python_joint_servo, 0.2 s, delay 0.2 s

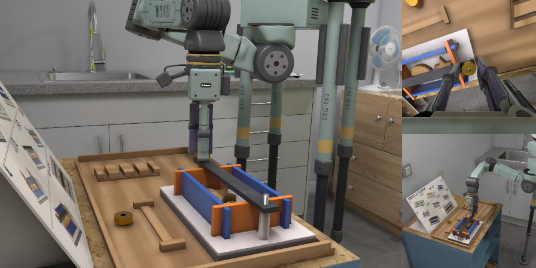R joints 44 107 -86 107 -73 88 113, 690 96 899, 0 0 -100, -76 -65 -1, 36. Torso joints 618. Base. Camera 1311 523 1095, -80 -56 -22, -57 82 2
arm.servo_j([0.764, 1.869, -1.509, 1.869, -1.272, 1.537, 1.976])
arm.gripper.move(0.036)
torso.move(0.618)
base.move(0.000, 0.000, 0.000)

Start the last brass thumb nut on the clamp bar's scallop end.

arm.servo_j([0.757, 1.783, -1.448, 1.865, -1.331, 1.619, 1.101])
